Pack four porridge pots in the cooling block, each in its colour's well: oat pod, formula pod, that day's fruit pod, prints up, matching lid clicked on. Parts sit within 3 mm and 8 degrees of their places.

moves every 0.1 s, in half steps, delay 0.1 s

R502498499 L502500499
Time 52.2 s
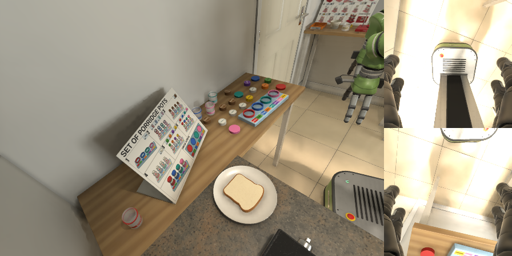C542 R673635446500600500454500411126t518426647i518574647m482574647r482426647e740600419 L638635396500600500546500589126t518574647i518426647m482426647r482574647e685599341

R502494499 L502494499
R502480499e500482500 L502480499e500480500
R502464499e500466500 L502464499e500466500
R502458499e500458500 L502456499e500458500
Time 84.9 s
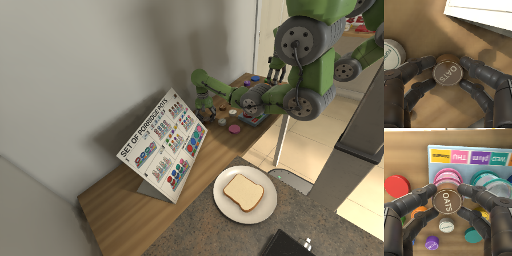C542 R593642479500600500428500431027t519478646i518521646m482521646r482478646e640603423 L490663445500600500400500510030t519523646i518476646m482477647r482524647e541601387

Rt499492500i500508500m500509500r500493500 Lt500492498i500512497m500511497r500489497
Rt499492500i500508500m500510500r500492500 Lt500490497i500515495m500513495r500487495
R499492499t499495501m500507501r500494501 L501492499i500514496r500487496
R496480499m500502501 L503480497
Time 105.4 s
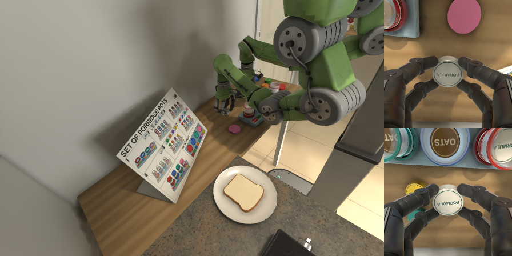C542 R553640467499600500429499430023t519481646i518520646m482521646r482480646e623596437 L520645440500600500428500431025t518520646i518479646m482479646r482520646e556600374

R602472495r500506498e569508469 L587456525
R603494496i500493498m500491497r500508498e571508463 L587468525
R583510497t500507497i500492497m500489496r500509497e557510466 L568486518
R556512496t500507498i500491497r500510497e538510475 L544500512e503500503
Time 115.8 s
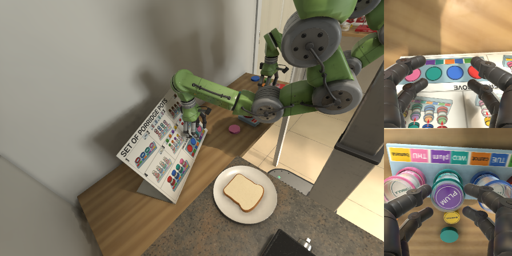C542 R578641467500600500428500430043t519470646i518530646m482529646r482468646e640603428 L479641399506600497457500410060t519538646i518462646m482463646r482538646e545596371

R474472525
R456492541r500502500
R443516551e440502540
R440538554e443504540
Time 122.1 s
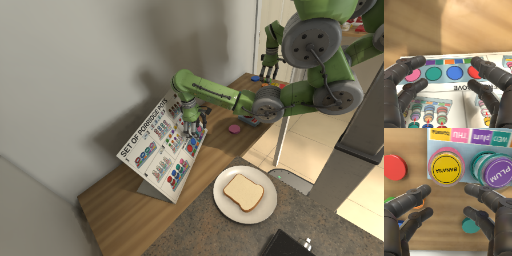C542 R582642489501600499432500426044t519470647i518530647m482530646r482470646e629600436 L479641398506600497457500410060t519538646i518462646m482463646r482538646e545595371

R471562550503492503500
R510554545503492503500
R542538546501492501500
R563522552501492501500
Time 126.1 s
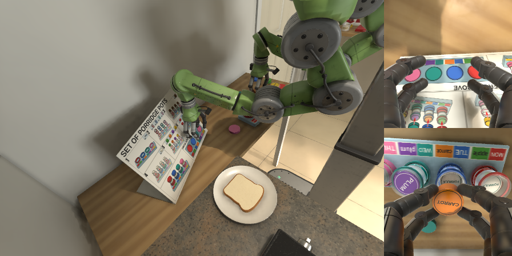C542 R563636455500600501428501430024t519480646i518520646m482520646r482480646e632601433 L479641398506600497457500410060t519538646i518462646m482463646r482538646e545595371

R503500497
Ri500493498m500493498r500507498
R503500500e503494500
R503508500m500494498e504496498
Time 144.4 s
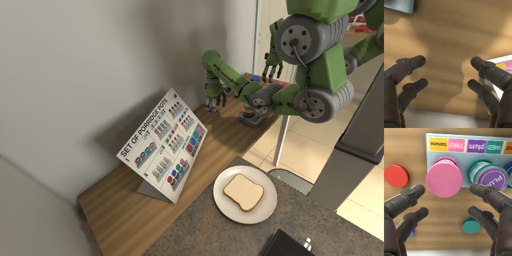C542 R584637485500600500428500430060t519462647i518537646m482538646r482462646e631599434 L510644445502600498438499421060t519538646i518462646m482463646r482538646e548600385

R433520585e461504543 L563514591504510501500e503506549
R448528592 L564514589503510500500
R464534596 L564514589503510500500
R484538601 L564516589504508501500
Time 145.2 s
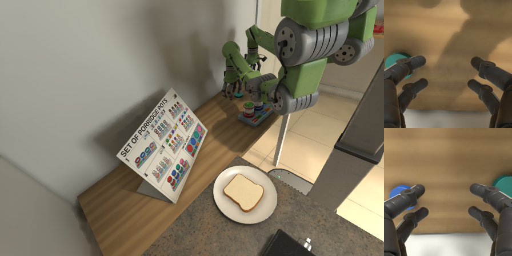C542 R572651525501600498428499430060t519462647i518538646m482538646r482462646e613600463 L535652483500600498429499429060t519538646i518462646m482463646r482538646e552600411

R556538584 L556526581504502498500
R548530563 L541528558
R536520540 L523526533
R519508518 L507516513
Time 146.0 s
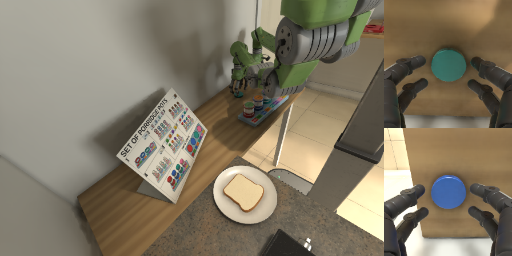C542 R583659542500600500428500430060t519462647i518538646m482538646r482462646e615601471 L546659500500600500428500430060t519538646i518462646m482463646r482538646e554597423

hold
R499500499
L497498497
hold
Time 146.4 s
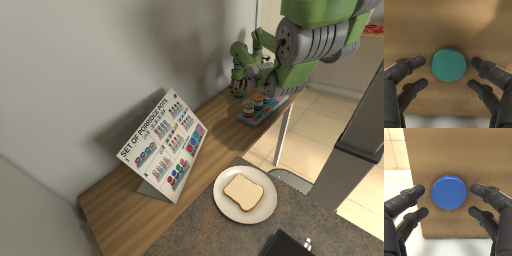C542 R583660542500600500428500430060t519462647i518538646m482538646r482462646e615601472 L546659500500600500428500430060t519538646i518462646m482463646r482538646e554597423

hold
hold
hold
R500512497 L501512499
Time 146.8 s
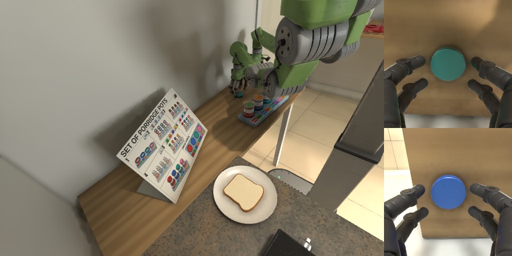C542 R583659542500600500428500430060t519462647i518538646m482538646r482462646e615601472 L546659500500600500428500430060t519538646i518462646m482463646r482538646e554597423

R501526496t500503500i500497500m500497500r500503500 L503526497t500497500i500503500m500503500r500497500
R500528494t500505500i500495500m500495500r500505500 L501530496t500495500i500505500m500505500r500495500
R500520497t500505500 L500522497t500495500
R499510499t500505500i500495500m500495500r500505500 L498512496t500495500i500505500m500505500r500495500
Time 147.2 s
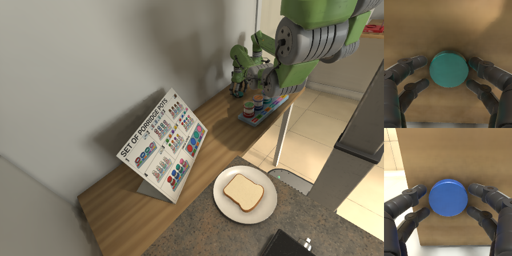C542 R583665542500600500428500430052t519466647i518534646m482534646r482466646e615603471 L546665500500600500428500430052t519534647i518466646m482466646r482534646e554599423

R500504497t500505500i500495500m500495500r500505500 L498504496t500495500i500505500m500505500r500495500
Rt500505500i500495500m500495500r500505500 L500502497t500495500i500505500m500505500r500495500
R500500497t500505500i500495500m500495500r500505500 Lt500495500i500505500m500505500r500495500
Rt500501500i500499500m500499500r500501500 Lt500495499i500507499m500507499r500493499
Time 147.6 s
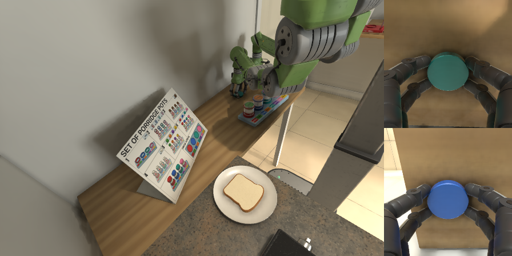C542 R583666542500600500428500430044t519470647i518530647m482530647r482469647e615604471 L546666500500600500428500430045t519530647i518469647m482470647r482531647e554599423

R500498497t500511497i500484496m500484496r500515496 L500498497t500485496i500522494m500522494r500478494
R500486494t500521492i500470489m500470489r500529489 L498488496t500475491i500535486m500535486r500465486
R498470490t500529488i500461482m500461482r500539483 L497474492t500472489i500539483m500538483r500462483
R494448469t499527489i500462483m500463483e501500482 L488456478
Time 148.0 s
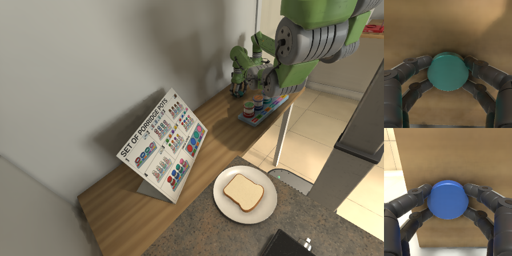C542 R583663542500600500428500430039t520473646i518528646m482528646r482472645e615603471 L546663500500600500429500430040t519527646i518472646m482472646r482528646e554599422

R489436442m500463484 L476444461t499474490i500537484
R481436418r500536485 L463440443r500464484
R478446404 L455444429499500501500
R476454400 L450450425
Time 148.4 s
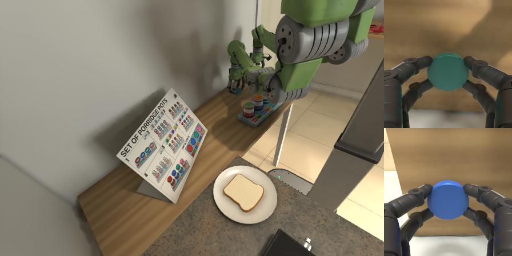C542 R580651527500600501428500430038t519473646i518528646m482528646r482472645e617603460 L539652489500600501428501430039t519527646i518472646m482472646r482527646e552600413

R476460397 L447456425
R475466396 L447462425
R475470393 L447464422
R475472393e524486446 L449466421e494496472
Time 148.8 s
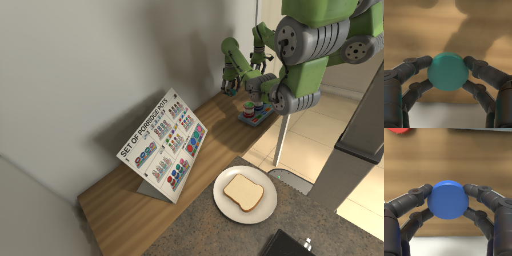C542 R575643505500600501428500430038t519473646i518528646m482527646r482472645e621602447 L528643474500600501428501430039t519527646i518472646m482472646r482527646e550600401

R476476392 L450470425
R475478390 L460478440
R475480390 L474486458
R475484393e528488471 L485492481
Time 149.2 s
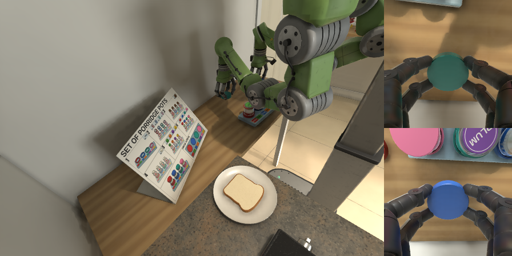C542 R570638483500600501428501430038t519473646i518528646m482527646r482472645e627600437 L520638461500600501428501430039t519527646i518472646m482472646r482527646e549600393

R476488392
R476492392
R478498396
R481506418
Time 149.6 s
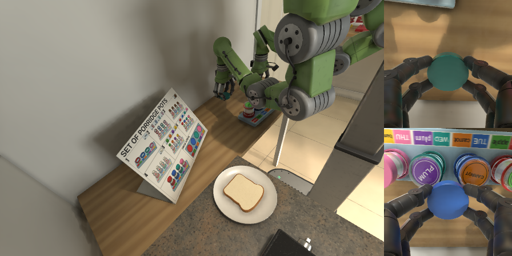C542 R565636461500600501428501430038t519473646i518528646m482527646r482472645e632600433 L519638461500600500428500430039t519527646i518472646m482472646r482527646e548599393

R489512445
R495510470
hold
hold
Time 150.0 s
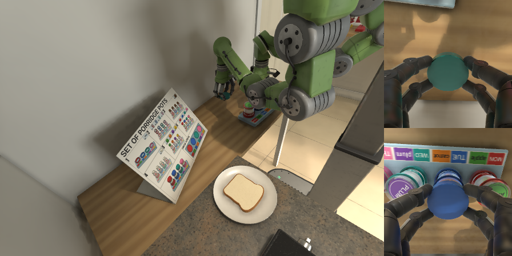C542 R563638454500600500428500430038t519473646i518528646m482527646r482472645e632602433 L519638460500600500428500430039t519527646i518472646m482472646r482527646e548599393

hold
hold
L503498497
hold
hold
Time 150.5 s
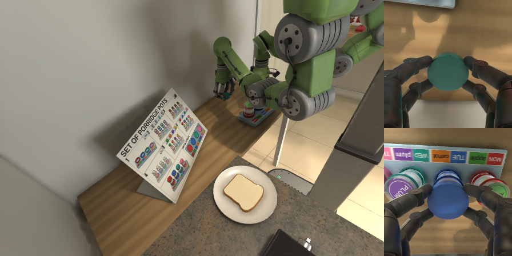C542 R563638454500600500428500430038t519473646i518528646m482527646r482472645e632602433 L519638460500600500428500430039t519527646i518472646m482472646r482527646e548599393

hold
R501508499
R501518499 Li501537484m501537484r501464485
R501522499 Li501537484m501537484r501464485
R501522499 Li501537484m501537484r501464485
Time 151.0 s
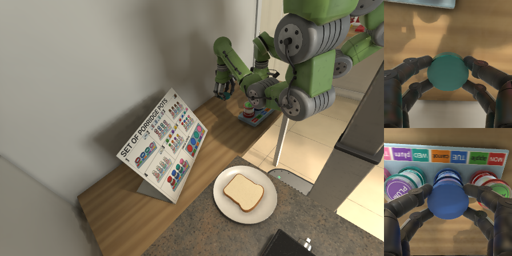C542 R563641454500600500428500430038t519473646i518528646m482527646r482472645e633604433 L520638460500600500428500430039t519527646i518472646m482472646r482527646e548599393

R501520499 Li501537484m501537484r501464485
R501520499 Li501537484m501537484r501464485
R501518499501500501500 Li501537484m501537484r501464485
R501518499 Li501537484m501537484r502464485
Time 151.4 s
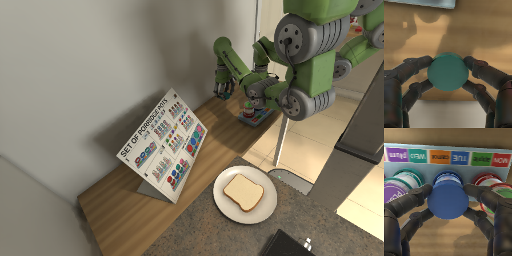C542 R563644454500600500428500430038t519473646i518528646m482527646r482472645e633607433 L520638460500600500428500430039t519527646i518472646m482472646r482527646e548599393

R501518499 L501500499i502537484m502537484r502464485
R501514499t499520494i501471490m501471490r501528491 Li502537484m502537484r502464485
R501500499t500507498i500490498m500490498r500510498 Li502537484m502537484r502464485
R501486499t500501500i500500501m500500501r500501500 Li502537484m502537484r502464485
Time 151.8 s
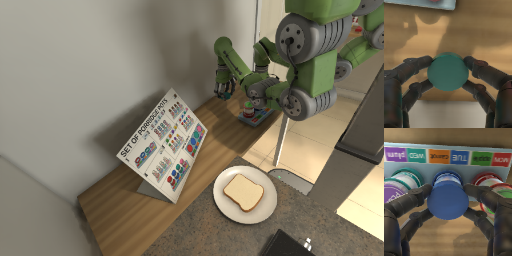C542 R563645454499600501428500431038t519473646i518527645m482527646r482472646e633607433 L520638460500600500428500430039t519527646i518472646m482472646r482527646e549599393

R501486499t500501500i500499500m500499500r500501500 Li502537484m502537484r502464485
R501488499t500501500 Li502537484m502537484r502464485
Li502537484m502537484r502464485
Li502537484m502537484r502464485
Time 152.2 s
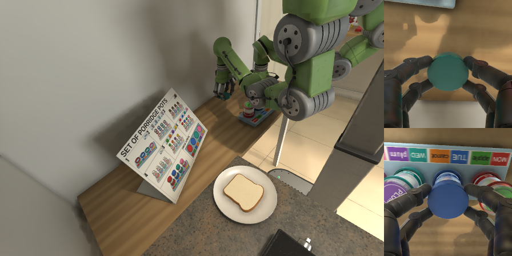C542 R563643454500600500428500430042t520471646i518530646m482530647r482470646e633605433 L520638460500600500428500430039t519527646i518472646m482472646r482527646e548599393

Rt500503499m500497499r500503499 Li502537484m502537484r502464485
Rt499503499i500496499 Li502537484m502537484r502464485
Rm500496499r500504499 Lt498474490i502537484m502537484r502464485
R501502499t499496499i500502499m500503499r500497499 Li502537484m502537484r502464485
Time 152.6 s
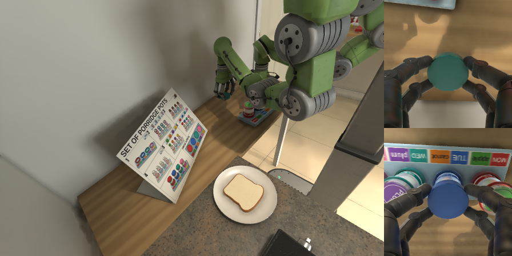C542 R563643454500600500428500430042t519471646i518530646m482530646r482470646e633605433 L520638460500600500428500430039t519527646i518472646m482472646r482527646e549599393

R501506499t499493500i500506500m500506500r500494500 Li502537484m502537484r502464485
R501508499t499492500i500507500m500507500r500493500 Li502537484m502537484r502464485
R501506499r500495501e500496500 Li502537484m502537484r502464485
Rt500498501e500490500 Li502537484m502537484r502464485
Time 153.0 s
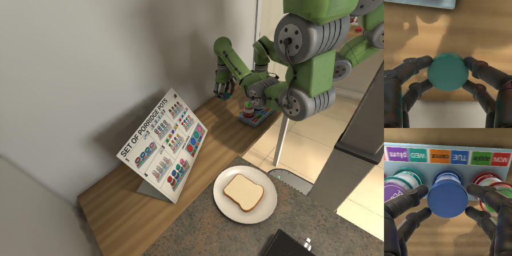C542 R563644454500600500428500430055t518464646i518535646m482535646r482465646e633606433 L520638460500600500428500430040t519527646i518472646m482472646r482527646e549599393

Li502537484m502537484r502464485
R501494499 Li502537484m502537484r502464485
R501478499500500500500 Li502537484m502537484r502464485
R502466510500502500500t500499500i500502501m500502501r500499500 Li502537484m502537484r502464485
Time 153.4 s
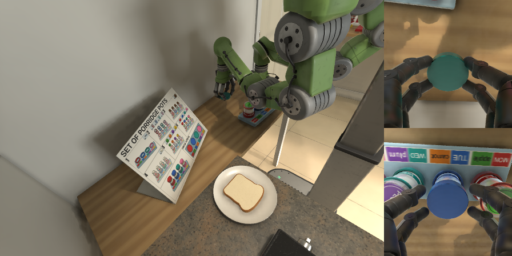C542 R563643454500600500428500430057t518463647i518536646m482537646r482463647e633604433 L520638460500600500428500430040t519527646i518472646m482472646r482527646e549599393

R502462527500506500500 Li502537484m502537484r502464485
R504470554500516500500m500501500 L507498498i502537484m502537484r502464485
R508484582500528500500 L518498501i502537484m502537484r502464485
R514498599501534499500 L541498503i502537484m502537484r502464485
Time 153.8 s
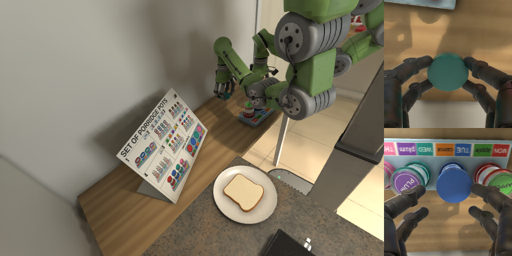C542 R563637462500600500423500437060t518462647i518539647m482538647r482462646e629600434 L521638460500600500428500430040t519527646i518472646m482472646r482527646e549599393

R524510600501536499500 L567496506i502537484m502537484r502464485
R533518593501538499500 L588494506i502537484m502537484r502464485
R542524584501540501500 L598494508i502537484m502537484r502464485
R550528575503540500500 L602496506i502537484m502537484r502464485
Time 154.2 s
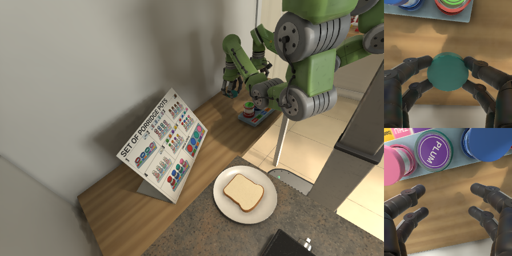C542 R568639483500600499409500459060t518462647i518539647m482538646r482462646e625602439 L535637462499600500429500430040t519527646i518472646m482472646r482527646e554600391

R558532567503538500500 L602494509i502537484m502537484r502464485
R566534555503538500500 L602496509i502537484m502537484r502464485
R575536546501538499500 L601498508i502537484m502537484r502464485
R583538538501540499500 L601498508i502537484m502537484r502464485
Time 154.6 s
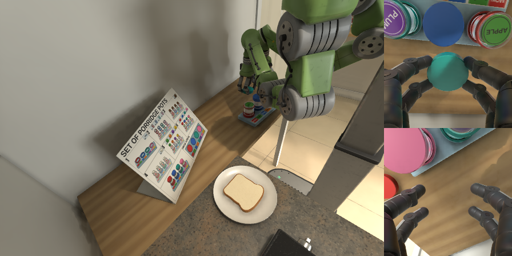C542 R581646497500600499401500487060t518462647i518539647m482538646r482462646e627608439 L556637464499600500429499430040t519527646i518472646m482472646r482527646e560600392

R590538530501540499500 L601500508i502537484m502537484r502464485
R598538522501538499500 L586504505500502497500i502537484m502537484r502464485
R602538512501536499500 L558508503i502537484m502537484r502464485
R591532504501528499500 L533508501i502537484m502537484r502464485
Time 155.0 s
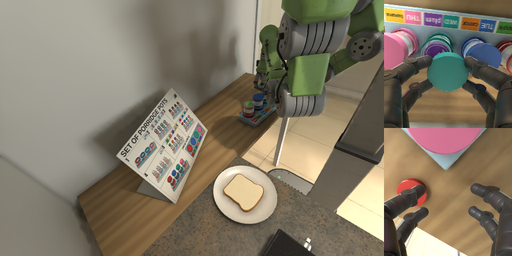C542 R600655503500600499401500515060t518462647i518539647m482538646r482462646e631612435 L576637466499600500428499431040t519527646i518472646m482472646r482527646e565602395

R566524500501520499500 L513502498501500499500i502537484m502537484r502464485
R538514498 Li502537484m502537484r502464485
R515504495501504499500 L497498497i502537484m502537484r502464485
Li502537484m502537484r502464485
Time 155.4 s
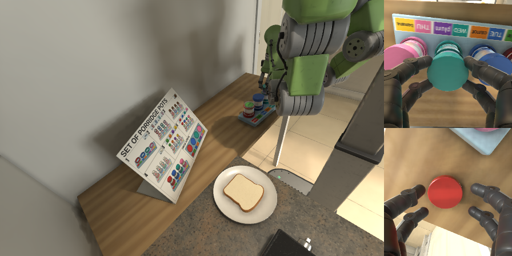C542 R613659504499600500404499527060t518462647i518539647m482538646r482462646e632614431 L578638466500600500428500431040t519527646i518472646m482472646r482527646e566602395

Li502537484m502537484r502464485
Li502537484m502537484r502464485
Li502537484m502537484r502464485
Li502537484m502537484r502464485
Li502537484m502537484r502464485
Li502537484m502537484r502464485
Li502537484m502537484r502464485
Li502537484m502537484r502464485
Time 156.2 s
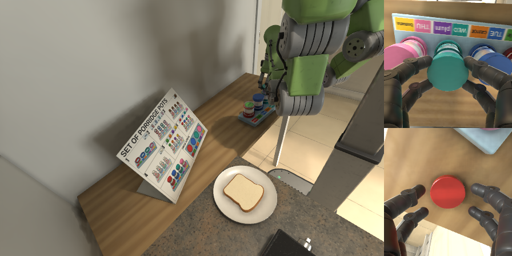C542 R613659504500600500404500527060t518462647i518539647m482538646r482462646e632614431 L578638467500600500428500431040t519527646i518472646m482472646r482527646e566602395

Li502537484m502537484r502464485
R500500497 L500500497i502537484m502537484r502464485
R498512496 L500508497i502537484m502537484r502464485
R498526496t500503500i500497500m500497500r500503500 L500518497i502537484m502537484r502464485
R500528497501500499500t500505500i500495500m500495500r500505500 L500522497i502537484m502537484r502464485
R500520497t500505500i500495500 L500520497i502537484m502537484r502464485e501508496
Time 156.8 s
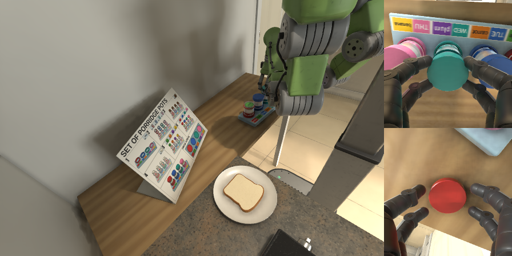C542 R613664503500600500404500527056t518465647i518536647m482536646r482464647e632616430 L578641467500600500428500431040t519527646i518472646m482472646r482527646e566605395

R500512497t500505500i500495500m500495500r500505500 L500520497i502537484m502537484r502464485e498502493
R500506497t500505500i500495500m500495500r500505500 L500520497i502537484m502537484r502464485e498504493
Rt500505500i500494500m500495500r500505500 L500518497i502537484m502537484r502464485
R500500497t500506500i500494500m500495500r500505500 L498520496i502537484m502537483r502464485
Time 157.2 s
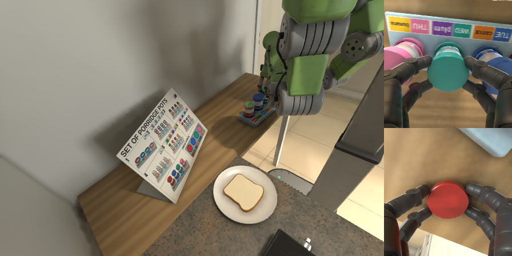C542 R613665503500600500404500527045t518470647i518531647m482531647r482470647e632616430 L578644467500600500428500431039t519527646i518472646m482472646r482528646e565605394

Rt500501500i500494500m500501500r500501500 L500520497i502537484m502537483r502464485
R500500500t500510497i500485496m500486497r500514497 L500516497t499480493i502529489m502529489r502472490
R501490501t500521493i500471489m500471490r500529490 L500502497t500493498i501510498m501510498r501490498
R501480501t500529488i500460481m500460482r500540482 L500488497t500499500i500500501m500500501r500499500
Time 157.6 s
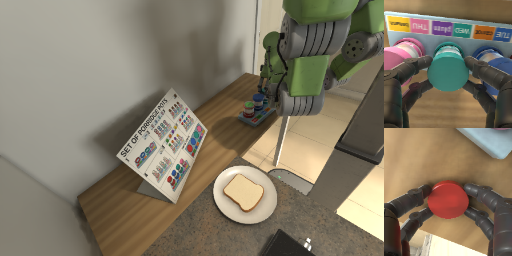C542 R613665503500600500404500527040t519473647i518528647m482529646r482472647e632616430 L578644467500600500428500431040t519528646i518472646m482472646r482528646e565605394

R500470500i500462482m500462483 L500486497t500499500r500499500
R500468497i500463483m500463484r500538483 Lt500499500m500501500
R498478496 L500494494
Li500503499m500503499
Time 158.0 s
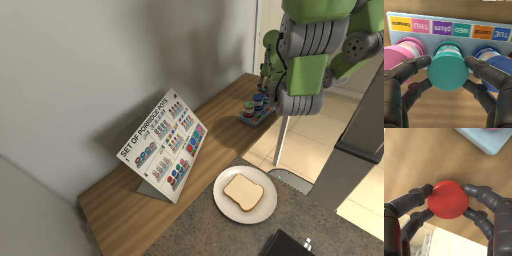C542 R613660503500600500404500527038t519474646i518528646m482528646r482473646e632614431 L578643467500600500428500431044t519529646i518469647m482470647r482530646e565604394

R500498497
Lt499498500i500504499m500504499r500497500
Lt499497499i500504498r500496499
Li500505498m500504499
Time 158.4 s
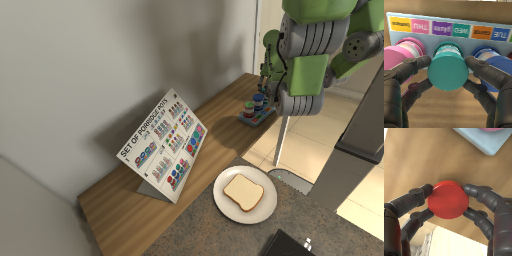C542 R613660503500600500404500527038t519474646i518528646m482528646r482473646e632614431 L578643467500600500428500431044t519530647i518470646m482471646r482530647e565604394

Lr500495499
Lt500498500i500503500r500497500
L501502496t500499500i500501500m500502500r500498500
L500506497t500499500i500500501m500500501r500499500
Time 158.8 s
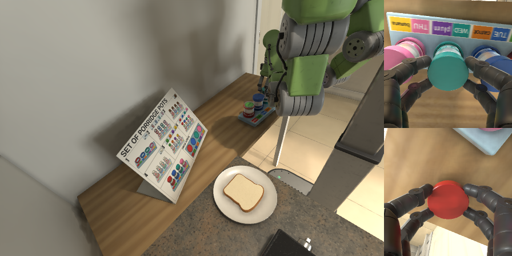C542 R613660503500600500404500527038t519474646i518528646m482528646r482473646e632614431 L578643467500600500428500431044t519530646i518470646m482471646r482530647e565604394

L500508497t500501500i500499500m500499500r500501500
L500506497t500502500i500498500m500498500r500502500
Lt500503500m500498500r500503500
Lt500503500i500497500m500497500r500503500
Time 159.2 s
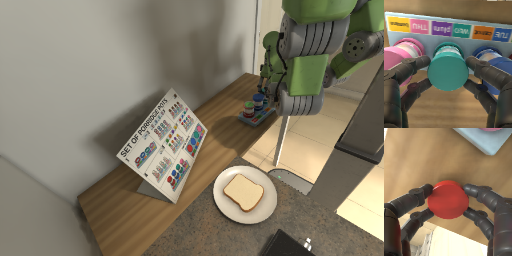C542 R613660503500600500404500527038t519474646i518528646m482528646r482473646e632614431 L578644467500600500428500431048t519532646i518468646m482469647r482532647e565605394

R494494497e500502500 L500492497t500504500i500496500m500495500r500505500e500488497
R483486500 L500478497t500504500r500504500
R459476502500496500500 L491462492t500504500i500496500m500495500r500505500
R431470503500490500500 L476452482t500509500i500491500m500491500r500509500
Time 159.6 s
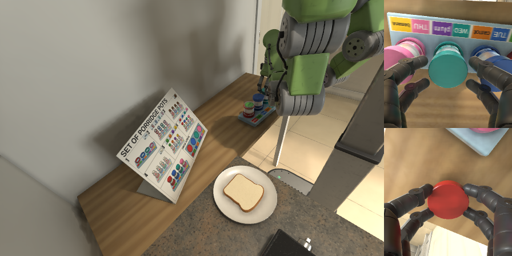C542 R609657504500600500404500526038t519474646i518528646m482528646r482473646e632614433 L578640466500600500428500431056t519536646i518464646m482464647r482536647e565602394

R411468501500486500500 L451450467t500513500i500486500m500487500r500513500
R398468497499484501500 L427460455t500512500m500488500r500511500
R394470490499484501500 L411472445r500507500
R392470483500482503500 L405484440i500497500
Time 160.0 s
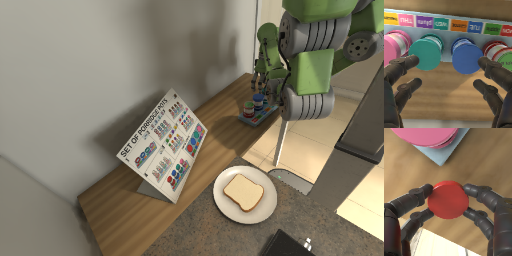C542 R588651504501600500401501516038t519474646i518528646m482528646r482473646e627611441 L564632458501600501428501431082t519549647i518451646m482451647r482548647e561596386

R396470473501480501500 L404492439
R400468463501480501500 L404498439
R407470450500478503500 L405500440
R412472438500478503500i501463484m501463485r501537483 L405504440
